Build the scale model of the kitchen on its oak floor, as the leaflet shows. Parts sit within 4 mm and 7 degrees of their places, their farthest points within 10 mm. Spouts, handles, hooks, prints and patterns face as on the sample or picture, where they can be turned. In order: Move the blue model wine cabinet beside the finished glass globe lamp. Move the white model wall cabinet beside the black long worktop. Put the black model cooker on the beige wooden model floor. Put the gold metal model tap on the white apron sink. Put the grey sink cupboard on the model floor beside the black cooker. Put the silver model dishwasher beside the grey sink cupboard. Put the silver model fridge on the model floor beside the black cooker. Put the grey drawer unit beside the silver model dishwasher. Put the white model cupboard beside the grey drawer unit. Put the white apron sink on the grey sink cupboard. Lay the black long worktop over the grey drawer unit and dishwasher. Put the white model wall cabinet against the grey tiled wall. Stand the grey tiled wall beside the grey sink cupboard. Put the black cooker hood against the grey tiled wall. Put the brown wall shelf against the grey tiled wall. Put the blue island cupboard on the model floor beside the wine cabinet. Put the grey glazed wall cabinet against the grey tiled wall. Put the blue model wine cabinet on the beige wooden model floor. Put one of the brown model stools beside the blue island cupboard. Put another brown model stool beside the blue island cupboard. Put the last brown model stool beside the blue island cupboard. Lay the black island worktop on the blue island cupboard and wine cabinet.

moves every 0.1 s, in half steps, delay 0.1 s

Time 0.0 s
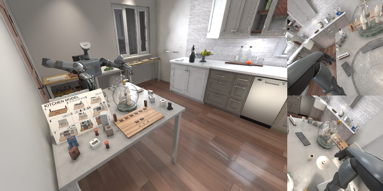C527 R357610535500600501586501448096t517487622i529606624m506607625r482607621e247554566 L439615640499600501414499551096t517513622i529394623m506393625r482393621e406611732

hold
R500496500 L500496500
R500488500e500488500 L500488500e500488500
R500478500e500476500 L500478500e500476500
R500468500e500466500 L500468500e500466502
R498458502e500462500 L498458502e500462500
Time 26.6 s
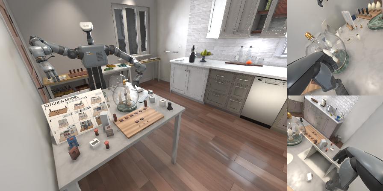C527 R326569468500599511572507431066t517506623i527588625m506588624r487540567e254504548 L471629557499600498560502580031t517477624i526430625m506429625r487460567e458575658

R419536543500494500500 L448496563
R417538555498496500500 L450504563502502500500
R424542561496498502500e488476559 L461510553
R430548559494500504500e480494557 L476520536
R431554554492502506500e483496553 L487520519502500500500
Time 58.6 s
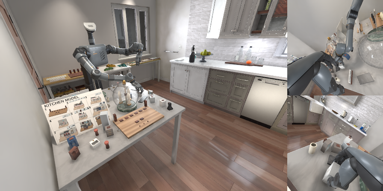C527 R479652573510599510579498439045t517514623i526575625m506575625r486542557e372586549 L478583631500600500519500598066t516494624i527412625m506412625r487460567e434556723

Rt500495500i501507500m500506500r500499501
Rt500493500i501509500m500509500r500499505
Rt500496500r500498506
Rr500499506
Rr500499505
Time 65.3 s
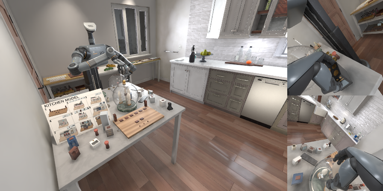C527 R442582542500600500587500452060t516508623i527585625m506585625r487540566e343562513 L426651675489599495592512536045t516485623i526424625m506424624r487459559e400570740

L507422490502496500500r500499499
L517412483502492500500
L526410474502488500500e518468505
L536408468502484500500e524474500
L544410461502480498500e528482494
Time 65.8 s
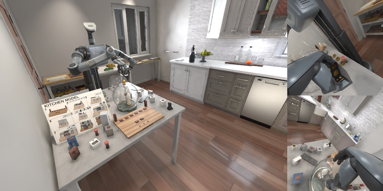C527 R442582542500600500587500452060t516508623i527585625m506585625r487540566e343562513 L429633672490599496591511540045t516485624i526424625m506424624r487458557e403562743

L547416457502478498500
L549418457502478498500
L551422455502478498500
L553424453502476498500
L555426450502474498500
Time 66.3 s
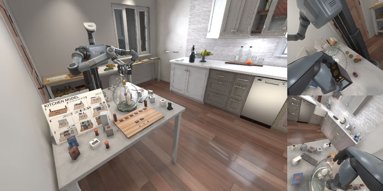C527 R442582542500600500587500452060t516508623i527585625m506585625r487540566e343562513 L443607660493600497580507559045t516485624i526424625m506424624r487458557e412558740

L557426450502474498500
L557428448502474498500
L557428448502474498500
L557428448502474496500
L559430448502474496500
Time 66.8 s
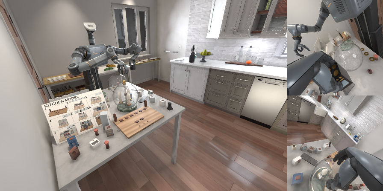C527 R442582542500600500587500452060t516508623i527585625m506585625r487540566e343562513 L459587646495600499563504577045t516485624i526424625m506424624r487458557e426555731

L559436448500474496500
L557444450500474496500
L548460459500478496500
L534484470500484496500
L519500481500490498500
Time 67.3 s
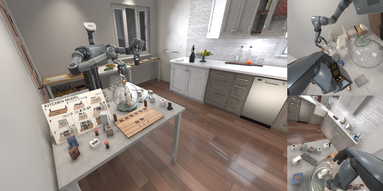C527 R442582542500600500587500452060t516508623i527585625m506585625r487540566e343562513 L475572633499600500543501590045t516485623i526424625m506424624r487458557e438551720

L508500494500496498500
hold
hold
hold
L500500500 B497500498
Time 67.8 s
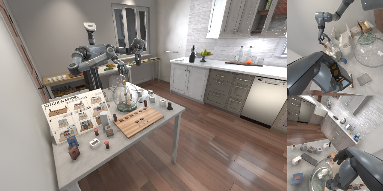C527 R442582542500600500587500452060t516508623i527585625m506585625r487540566e343562513 L478572630500600500540500592045t516485624i526424625m506424624r487458557e439552718

B488500494
B475500488
B462501482
B451501478
R484492505 B444501476
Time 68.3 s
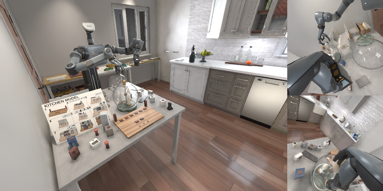C527 R432583543499600500586501449060t516508623i527585625m506585625r487540566e331562518 L471573630499600501543500590045t516485624i526424625m506424624r487458557e433552719

L490494503 B439501475
B438502472
B440502473
B445501476
Lt503478496m500511498r500499500 B452501481
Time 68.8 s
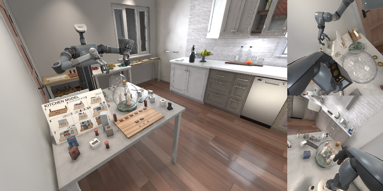C527 R392582552500600500580500440060t516508623i527585625m506585625r487540566e290562536 L439572634500600500552500586045t516485624i526424625m506424624r487458557e414552726

B463501484
L504502500 B474500489
B487500496
B497500502
B502500509
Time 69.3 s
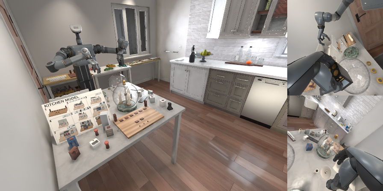C527 R371582559501600500577499436060t516508623i527585625m506585625r487540566e270562548 L422571640500600500556500583045t517485624i526424625m506424625r486457557e402552732

B502500520
L500498502 B501500530
R497496508 L497496508 B501500539
R499496510 L497496510 B501500546
B501500553
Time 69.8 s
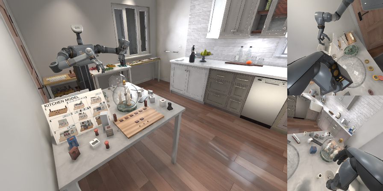C527 R382582565500600500582500443060t516508623i527585625m506585625r487540566e281562547 L427572650500600500549500587045t517485624i526424625m506424625r486457557e398552741

B502500559
B502500565
B502500570
L498498504 B502500574
B503500578
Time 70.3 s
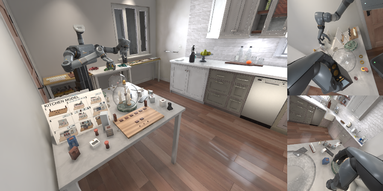C527 R406583590500600500593500463060t516508623i527585625m506585625r487540566e311562548 L429572682500600500527500596045t517485624i526424625m506424625r486457557e380552764

R500498504 B503500581
B502500582
L500500498500498500500 B502500582
B503500580
B503500578
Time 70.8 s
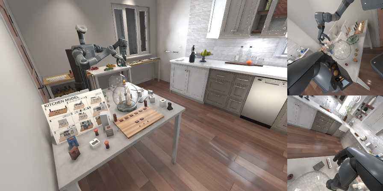C527 R426583629500600500600500493060t516508623i527585625m506585625r487540566e349562561 L421572724500600500497500600045t517485624i526424625m506424625r486457557e348552787

L498498500 B502500575
B502500571
R498500498 B502500566
B502500560
B502500554
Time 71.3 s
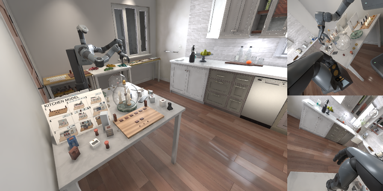C527 R434582669500600500598500521060t516508623i527585625m506585625r487540566e378562582 L402572759500600500469500595045t517485624i526424625m506424625r486457557e315552799

R500498496 L500498496 B501500546
B501500538
L500498496500502500500 B501500529
R500500496 B501500521
L502498498t501478496 B500500511
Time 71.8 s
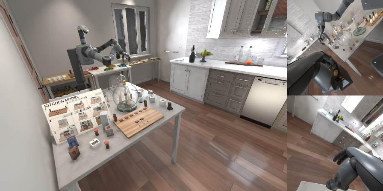C527 R433582692500600500593500536060t516508623i527585625m506585625r487540566e392562598 L387572775500600500454500589045t517485624i526424625m506424625r486457557e294552802

R500500496 L504498498
R500500496
hold
hold
L498500500
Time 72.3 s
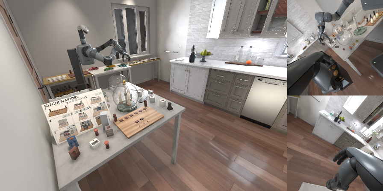C527 R432582695500600500592500539060t516508623i527585625m506585625r487540566e394562600 L385572778500600500452500588045t516485624i526424625m506424625r486457557e292552802

hold
hold
hold
hold
hold
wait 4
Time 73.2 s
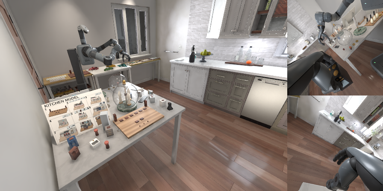C527 R432582695500600500592500539060t516508623i527585625m506585625r487540566e394562599 L385572778500600500452500588045t516485624i526424625m506424625r486457557e292552802

Rt500499500i500502500m500498500
Rt500494501i501508501m500485494
Rt500486500i501514500m500468478
Rt501482499i502516499m500465461
Rt500486498i501512498m500477460
Rt500492498m500491475
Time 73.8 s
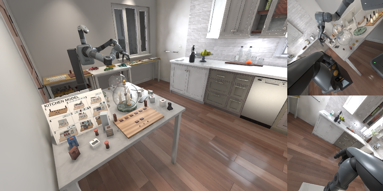C527 R432582695500600500592500539067t517492623i529602625m506549593r487540566e394562599 L385572778500600500452500588045t516485624i526424625m506424625r486457557e292552802

Rt500497499
Rm500499496
hold
hold
R513504479500496500500t500507502i500499501
R525508458498494502500t500514502i499493501
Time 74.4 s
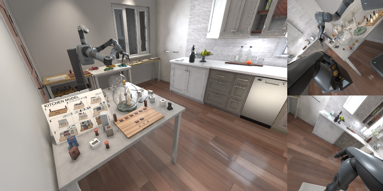C527 R432582695500600500592500539070t517487622i529603624m506544575r487540566e394562599 L385572778500600500452500588045t516485624i526424625m506424625r486457557e292552802

R536512438498492504500t500517501i499488500
R543514423498488504500t500513500i499488500
R547516413498484504500t500510500i499490500
R548518407498484504500t500512500i499488500
R546520403498484506500t500515500i499489500
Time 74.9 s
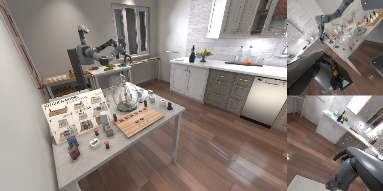C527 R441585681497600499589503546045t517505624i527590625m506544575r487540566e386558586 L385572778500600500452500588045t516485624i526424625m506424625r486457557e292552802

R542522401498482506500i499489500
R538524401496482506500t500504500i499492500
R534524400496482506500m500500499e470468466
R530526398498480506500t500497500m500501500
R526526398499478508500t500503500i500496500m500500501
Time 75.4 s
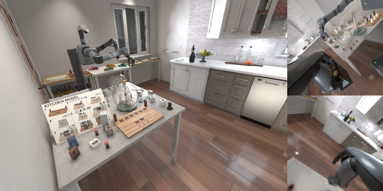C527 R453592654492600496579509560022t517520624i526574625m506544575r487540566e376551573 L385572778500600500452500588045t516485624i526424625m506424625r486457557e292552802

R520528399499478508500t500504499i499494499m500499500
R514528397499478508500t501512498i499488497m500500497r500500498
R505530395499476508500t500501500i500499500m500500499r500500501
R499530396499476510500t501505499i500496499m500500499r500500499
R489532396499474510500t500496501i501506501m500500502r500500501
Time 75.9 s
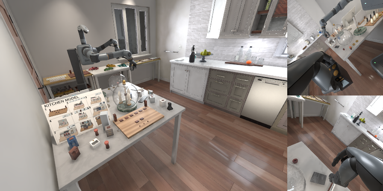C527 R458600622485599493562515577011t517527623i525564624m506544573r487540566e371548568 L385572778500600500452500588045t516485624i526424625m506424625r486457557e292552802

R480534399499474510500
R472534402499474510500
R462534404499474512500
R454534409501474512500
R444536413501474512500
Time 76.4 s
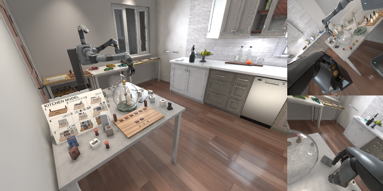C527 R453608597479597489543519588017t517523624i526569624m506544575r487540566e368549567 L385572778500600500452500588045t516485624i526424625m506424625r486457557e292552802

R437536422501474512500
R429536426501476512500e477492485
R424534433503476512500e477490485
R420534439503476512500e473490486
R414534445503478512500
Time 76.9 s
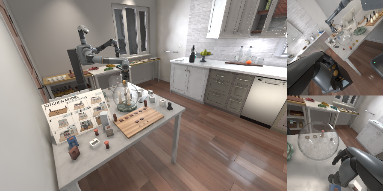C527 R434619573471595485516520597018t517523624i526570624m506544575r487540566e363548563 L385572778500600500452500588045t516485624i526424625m506424625r486457557e292552802

R409534450503480512500
R407532456503482512500
R405534460503482512500
R406534464503482510500
R404534468503482510500e469476488
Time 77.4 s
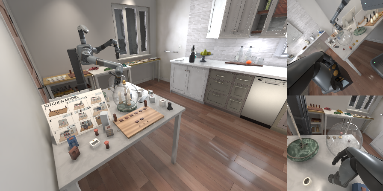C527 R409628559465592482495518598018t517523624i526570624m506544575r487540566e353545559 L385572778500600500452500588045t516485624i526424625m506424625r486457557e292552802

R402536474505484510500
R400536476505484510500
R401538480503486510500
R401540482503486510500
R407544486504488508500e470500494
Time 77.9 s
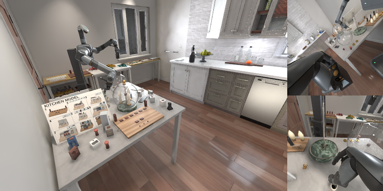C527 R382638551460589479479513597018t517523624i526570624m506544575r487540566e343540555 L385572778500600500452500588045t516485624i526424625m506424625r486457557e292552802

R415544489504490508500e474506496
R437540494502492506500e480514497
R460536499500494504500e486518499
R480526499e494516500
R492516499e500508502
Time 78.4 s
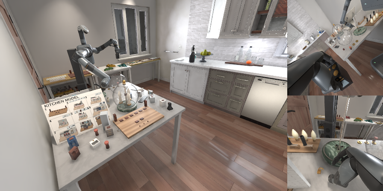C527 R362649549457587478470509595018t517523624i526570624m506544575r487540566e336543554 L384572778500600500453500588045t516485624i526424625m506424625r486457557e293552802

R498508500e498508500
R500504500e498504500
hold
hold
hold
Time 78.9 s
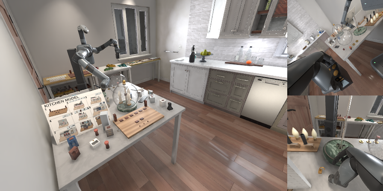C527 R361651549456587477469509595018t517523624i526570624m506544575r487540566e336544554 L385572778500600500452500588045t516485624i526424625m506424625r486457557e292552802

hold
R482504495502496500500t500503500i500499500
R463510492
R459528489500496500500t500509499i499494499m500500498r500500499
R463544486t500501500i500498500m500499500r500500501
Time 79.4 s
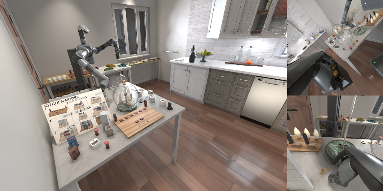C527 R358652548457587477468509594016t517524624i526569624m506544575r487540566e335544554 L385572778500600500452500588045t516485624i526424625m506424625r486457557e292552802

R471548486t500505499i500496499m500500499r500500499
R477544487t499497500i500501501m500500501r500500501
R483534491t500503500i500498500r500500499 Lt503478496i500510499
R488524495t500508498i499493498m500500497r500500498
R490518497t499497501i500501501m500500501r500500501
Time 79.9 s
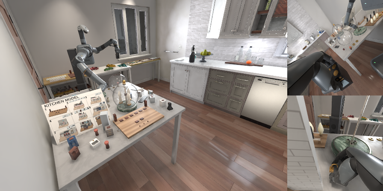C527 R350663544457587477467508594010t517528623i525566624m506544574r487540566e332553555 L385572778500600500452500588045t516485624i526424625m506424625r486457557e292552802

R488520497t498495501i500503501m500500501r500500501
hold
Rt498495501i501507502 L501496490
R490518493t497495501i501508502
Rt497494501i501509502
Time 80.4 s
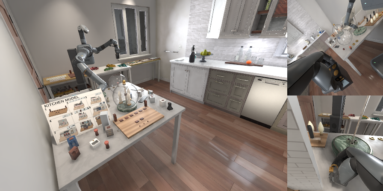C527 R350664544458587475466510593008t518529623i525561624m506544575r487540567e332553555 L384572779500600499452500588045t517485624i526424625m506424625r486457557e292552802

Rt497498501i500504502 L501494492
R488508495t498502501i500500501
R488498495i500499501
R492498495t500503500i500496500
R498500498t501505500i500496500 L498496498
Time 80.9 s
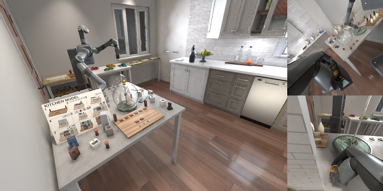C527 R349663544457587476466510594007t516530623i525562625m506544575r487540567e331552555 L385572778500600500452500588045t517485624i526424625m506424625r486457557e293552802

Rt500504500i499496500
Rt500502500i500499500 L498502504
Rt501505498i500495498m500500499
Rt501510497i499490496m500500497r500500497
Rt501508498i500492497
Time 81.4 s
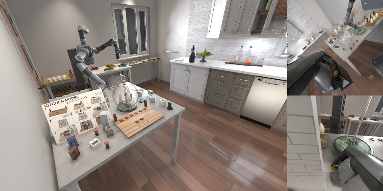C527 R348663544457587476467509594003t517532624i525559625m506544575r487540567e331552555 L385572778500600500453500588045t517485624i526424625m506424625r486457557e292552802

Rt501505498i500495498m500500497r500500497
Rm500500497r500500497
Rm500500497r500500497
R500496500t501505499m500500497r500500497 Lt501478496i500511498
R500478498m500500497r500500497
